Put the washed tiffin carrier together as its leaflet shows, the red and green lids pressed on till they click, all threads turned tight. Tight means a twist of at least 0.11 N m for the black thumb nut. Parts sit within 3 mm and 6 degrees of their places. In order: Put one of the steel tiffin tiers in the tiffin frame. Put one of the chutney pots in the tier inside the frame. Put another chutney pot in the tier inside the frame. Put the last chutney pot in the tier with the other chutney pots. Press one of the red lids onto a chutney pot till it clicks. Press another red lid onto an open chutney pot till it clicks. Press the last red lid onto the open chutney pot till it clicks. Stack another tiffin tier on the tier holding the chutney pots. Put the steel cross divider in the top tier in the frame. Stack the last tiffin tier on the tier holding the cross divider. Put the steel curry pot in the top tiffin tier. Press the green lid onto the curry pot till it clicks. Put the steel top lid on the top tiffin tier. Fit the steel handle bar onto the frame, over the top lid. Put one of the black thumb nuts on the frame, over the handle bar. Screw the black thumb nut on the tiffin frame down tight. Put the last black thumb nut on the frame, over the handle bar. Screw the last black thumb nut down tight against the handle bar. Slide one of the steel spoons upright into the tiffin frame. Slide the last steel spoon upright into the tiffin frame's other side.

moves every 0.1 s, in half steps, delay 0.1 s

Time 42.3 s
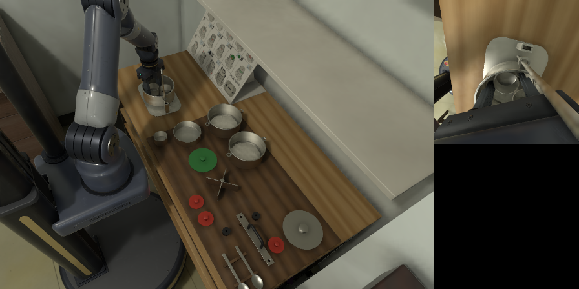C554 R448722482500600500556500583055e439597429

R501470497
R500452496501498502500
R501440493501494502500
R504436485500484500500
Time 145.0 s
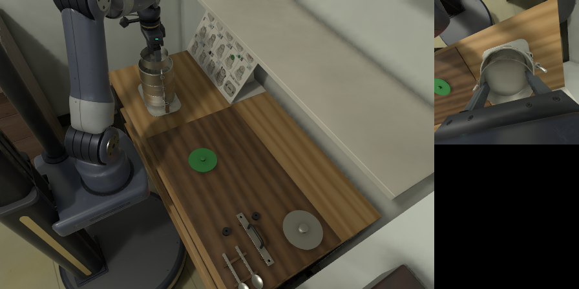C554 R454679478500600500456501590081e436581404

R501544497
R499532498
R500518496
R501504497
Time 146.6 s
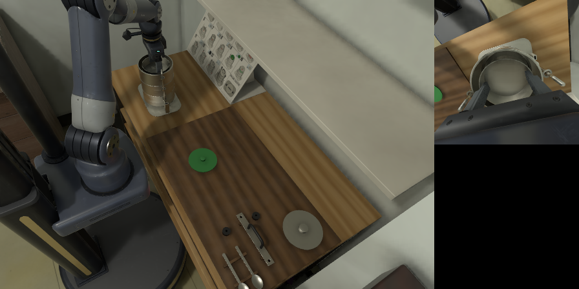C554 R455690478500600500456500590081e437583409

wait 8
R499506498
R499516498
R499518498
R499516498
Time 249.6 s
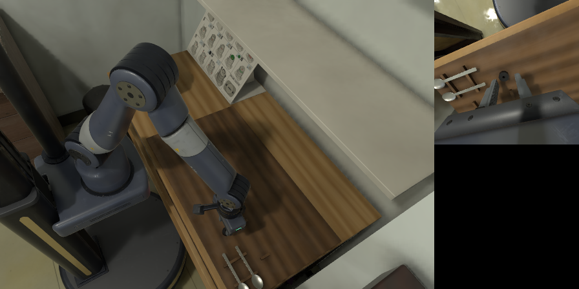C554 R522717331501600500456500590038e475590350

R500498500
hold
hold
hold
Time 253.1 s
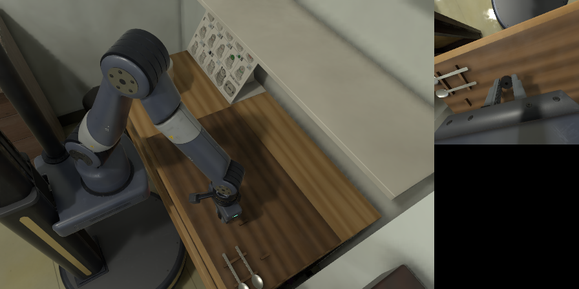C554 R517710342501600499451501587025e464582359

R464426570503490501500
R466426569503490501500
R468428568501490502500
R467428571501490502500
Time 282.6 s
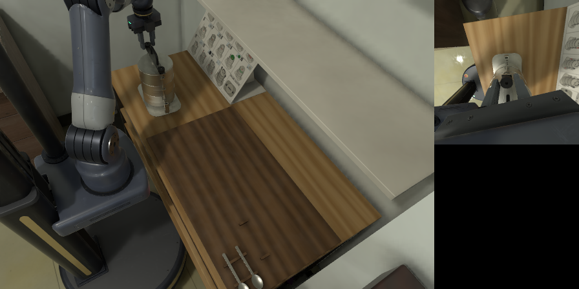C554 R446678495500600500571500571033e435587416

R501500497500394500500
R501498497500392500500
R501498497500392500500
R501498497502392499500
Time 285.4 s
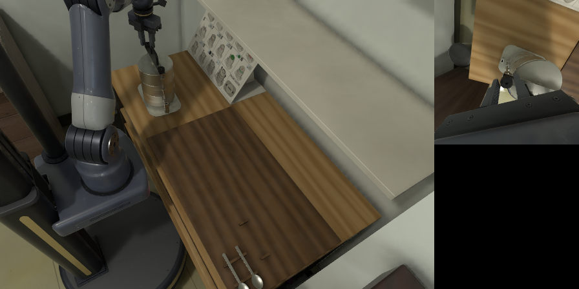C554 R446678495499600500589501454033e435587416

hold
R499498498500510500500
R499498498500546500500
R499498498500582500500
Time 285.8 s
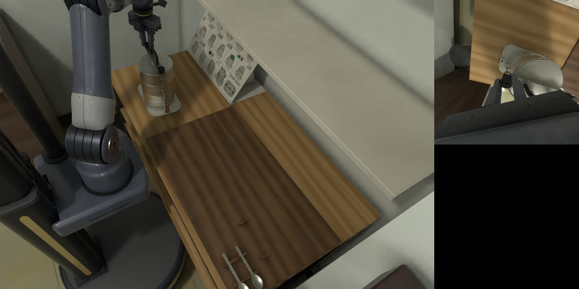C554 R446678495499600500587501450024e435587416

R501498497500600500500
R501498497501606502500
R501498497501608502500
R501498497498610501500
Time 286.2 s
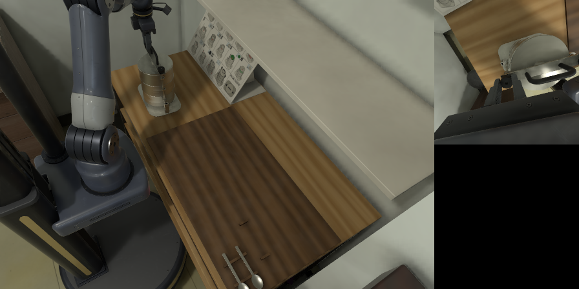C554 R446678495500600501534501406024e435587416

R501498497498608501500
R501498497501608502500
R501498497501608502500
R501498497499608503500
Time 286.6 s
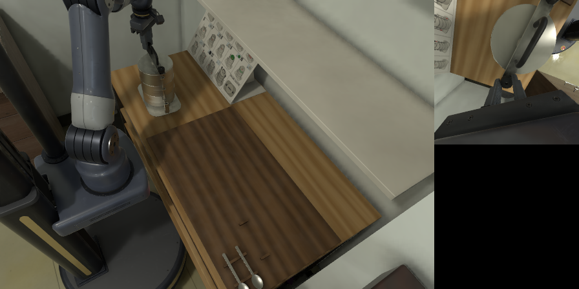C554 R446678495501600501445501416024e434587416

R501498497498610501500
R501498497498610501500
R501498497501608502500
R501498497501608502500
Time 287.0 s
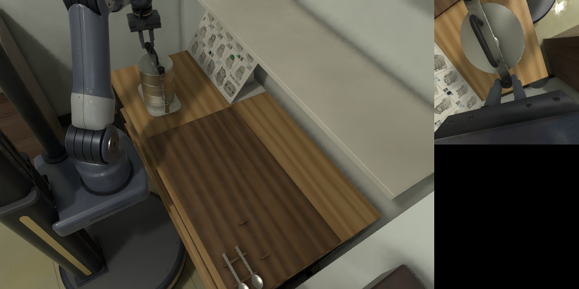C554 R446678495501600500403501474024e434587416

R501498497499608503500
R501498497499608503500
R501498497501608502500
R501498497501602502500
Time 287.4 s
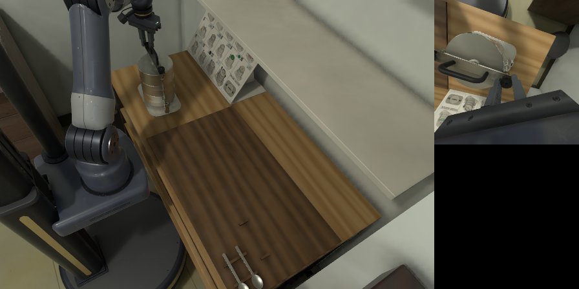C554 R446678495501600499416501554024e434587417

R501496497501578502500
R501496497501552502500
R501496497500540500500
R501496497500536500500
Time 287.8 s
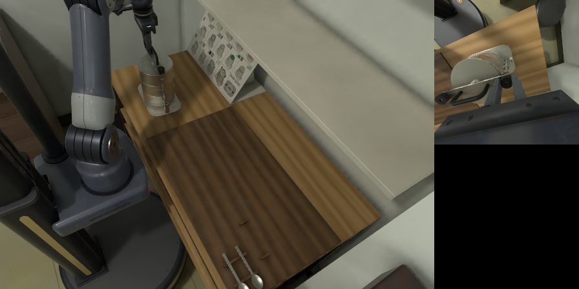C554 R446678495500600499460501592024e435587417

R501496497500534500500
R501496497500540500500
R499496498500566500500
R499496498500592500500
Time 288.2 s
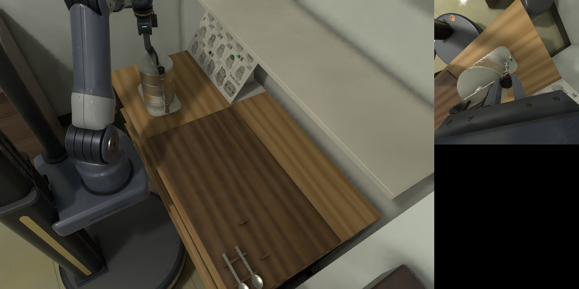C554 R446678495500600499488501599024e435587417

R499496498501608502500
R499496498501610502500
R499496498500608500500
R499496498500606500500
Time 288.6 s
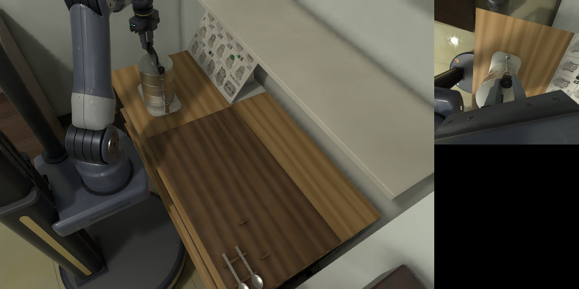C554 R446678495500600499568501573024e435587417

R499496498501606502500
R499496498501602502500
R499496498501566502500
hold
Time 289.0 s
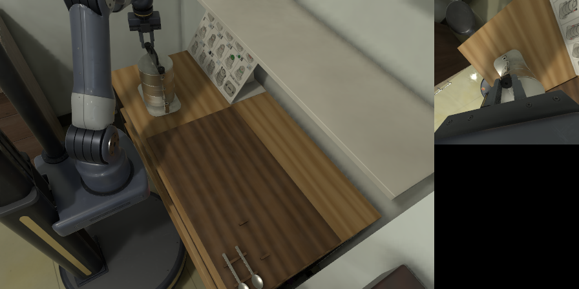C554 R446678495500600500600500507024e435587416

hold
R499496498501500502500
hold
R499496498501500502510
R499496498501498502509
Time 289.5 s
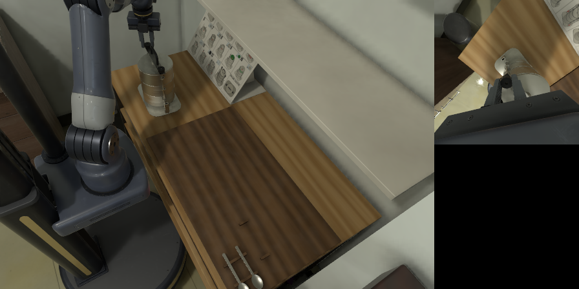C554 R446678495500600500600500503024e435587416

R499496498501490502500
R501500497501454502500
R501500497500416500500
R501500497500398500500
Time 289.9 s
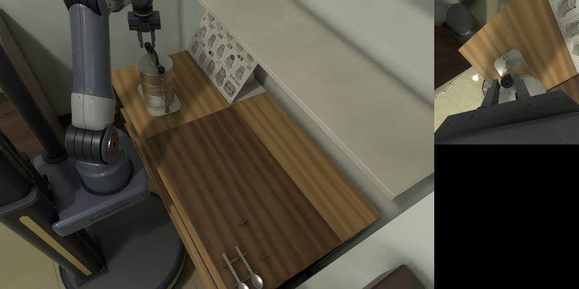C554 R446678495499600500596501528033e435587416

R501498497500394500500
R501498497500392500500
R501498497502392499500
R501500497502392499500
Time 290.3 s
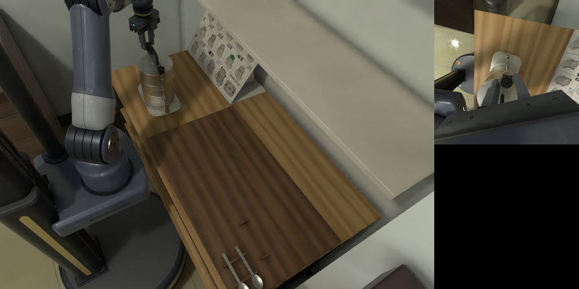C554 R446678495499600499546501589033e435587417

R501498497499392498500
R499498498499392498500
R499498498500394500500
R501498497500394500500
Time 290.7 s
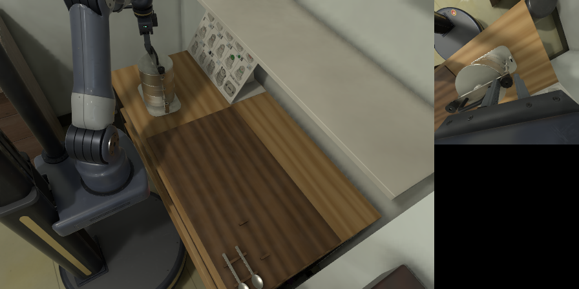C554 R446678495500600499467501594033e435587417

R501500497502392499500
R499500498502392499500
R499498498500392500500
R501498497500392500500
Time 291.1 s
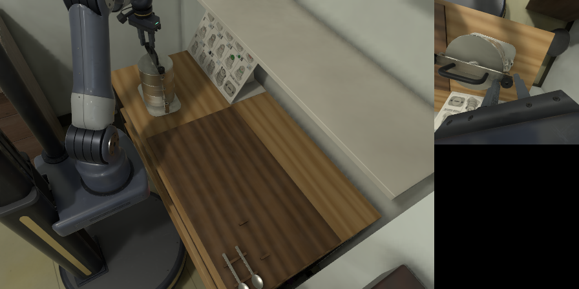C554 R446678495501600500409501540033e434587416

R501498497500392500500
R499498498502392499500
R499498498502390499500
R501498497501392497500
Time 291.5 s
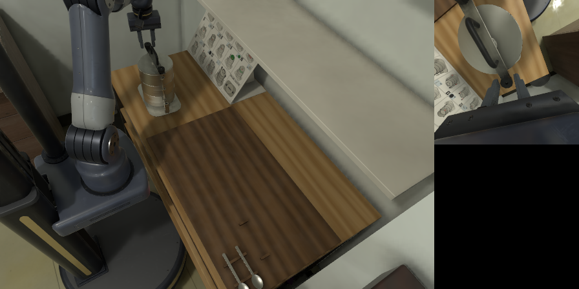C554 R446678495500600500408501460033e434587416

R502500499501394497500
R500500500500392500500
R499498498500392500500
R501498497502392499500
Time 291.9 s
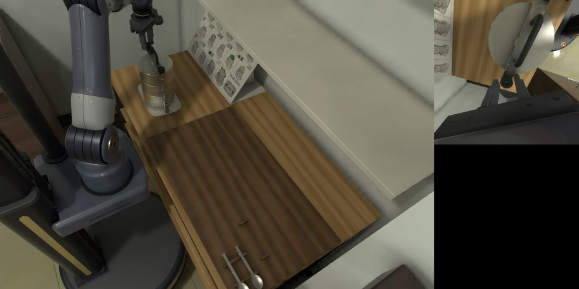C554 R446678495500600501467500406033e435587416

R501498497502392499500
R501498497501392497500
R499498498501392497500
R499498498500390500500
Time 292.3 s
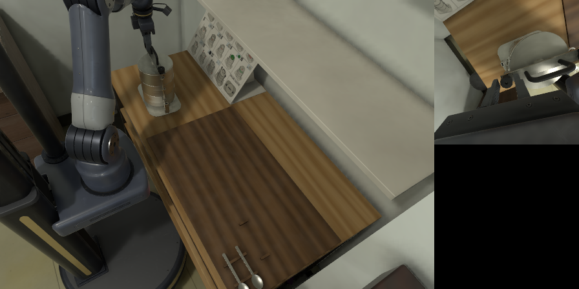C554 R446678495500600501546501411033e435587416

R499500498500400500500
R501500497500440500500
R501498497500480500500
hold
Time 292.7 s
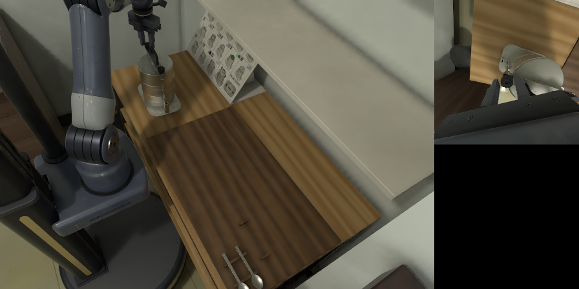C554 R446678495499600500587501451033e435587416

hold
R501498497500502500467
hold
R499500498502502499500
R499500498500510500500
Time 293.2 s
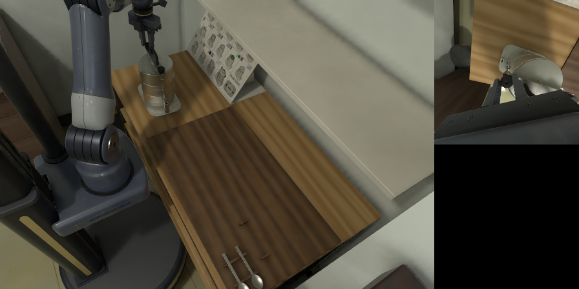C554 R446678495499600500587501451025e435587416

R499500498500546500500
R499500498500582500500
R501500497501600502500
R501500497501606502500
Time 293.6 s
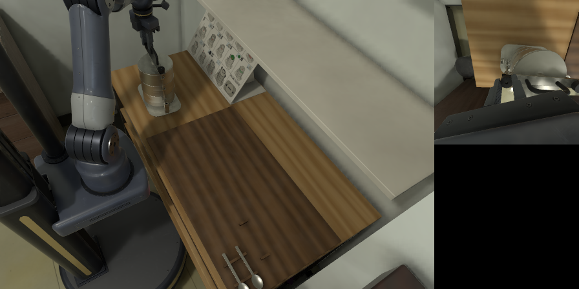C554 R446678495500600500566500425024e435587416

R501500497498610501500
R501500497499610503500
R501500497501606502500
R501500497500608500500
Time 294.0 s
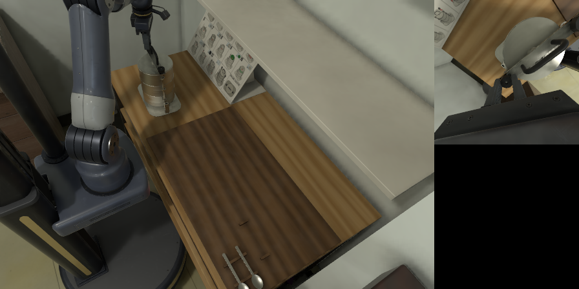C554 R446678495500600501491501400024e435587416

R501498497501606502500
R501498497501602502500
R501498497501578502500
R501498497500552500500
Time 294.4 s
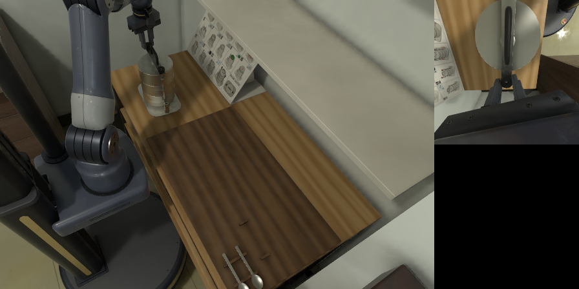C554 R446678495501600500418501443024e434587416

R501498497500538500500
R501498497501536502500
R501498497501536502500
R501498497500540500500
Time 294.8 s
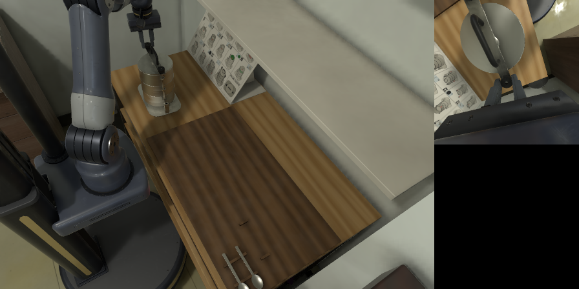C554 R446678495501600500406501467024e434587416

R501498497500566500500
R501498497501594502500
R501498497501604502500
R501498497501608502500
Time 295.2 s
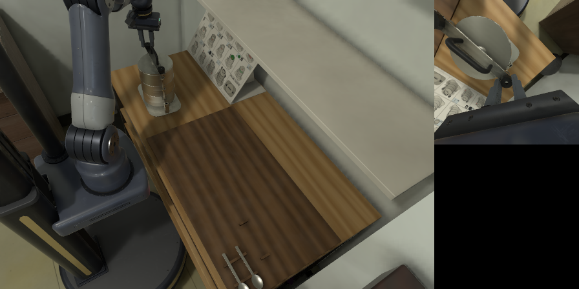C554 R446678495501600500404501527024e434587416

R501498497501606502500
R501498497499608503500
R499498498499606503500
R499498498501602502500
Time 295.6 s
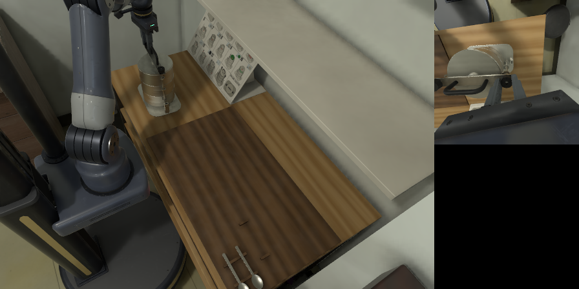C554 R446678495501600499445501583024e435587417

R499498498501580502500
R499498498501550502500
R499498498501538502500
R499498498501536502500
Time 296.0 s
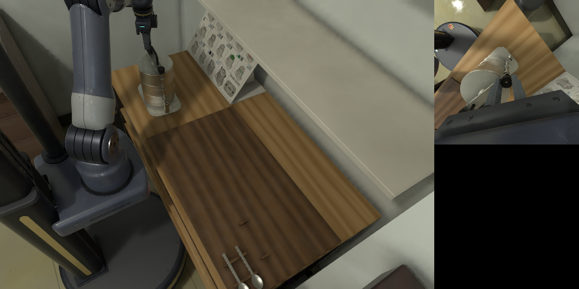C554 R446678495500600499500501600024e435587417

R499498498501536502500
R499498498501540502500
R499498498501566502500
R499498498501594502500
